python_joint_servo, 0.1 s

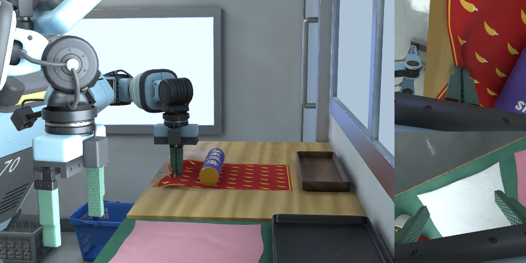R joints 11 124 26 116 118 -76 37, 438 -362 137, 0 0 -100, 0 100 0, 110. L joints -21 80 55 139 86 -94 -39, 317 405 13, 0 0 -100, 98 18 0, 2. Torso joints 299. Base. Camera 813 -1035 391, -29 94 -18, 96 29 -1
right.servo_j([0.199, 2.159, 0.451, 2.026, 2.059, -1.334, 0.644])
right.gripper.move(0.110)
left.servo_j([-0.363, 1.405, 0.958, 2.422, 1.508, -1.641, -0.681])
left.gripper.move(0.002)
torso.move(0.299)
base.move(0.000, 0.000, 0.000)

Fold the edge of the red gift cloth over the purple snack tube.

right.servo_j([0.195, 2.164, 0.454, 2.024, 2.061, -1.333, 0.644])
left.servo_j([-0.372, 1.405, 0.944, 2.416, 1.492, -1.627, -0.686])
left.gripper.move(0.004)
